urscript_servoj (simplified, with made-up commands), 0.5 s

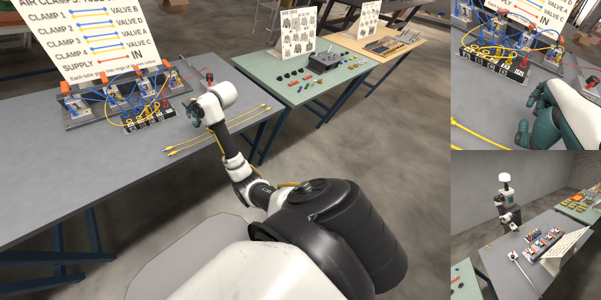R joints 28 12 121 21 -97 20, 534 -228 56, 11 26 -96, 99 -7 9, 13, tips 17 27 107, 17 67 108, 6 44 74, -10 40 66, -21 39 60. Torso joints 266. Base. Camera 102 -49 504, 43 -38 -82, -59 -80 6
servoj([0.4829, 0.2084, 2.1050, 0.3617, -1.6912, 0.3476])
rq_move(221)
set_thumb([0.017, 0.027, 0.107])
set_index([0.017, 0.067, 0.108])
set_middle([0.006, 0.044, 0.074])
set_ring([-0.010, 0.040, 0.066])
set_little([-0.021, 0.039, 0.060])
set_torso([0.266])
set_base([0.000, 0.000, 0.0000])

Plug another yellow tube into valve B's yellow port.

servoj([0.2708, 0.3781, 2.2696, 0.6138, -1.5752, 0.7090])
rq_move(220)
set_thumb([0.017, 0.027, 0.106])
set_index([0.017, 0.066, 0.108])
set_little([-0.022, 0.039, 0.059])
set_base([0.000, 0.000, -0.0005])
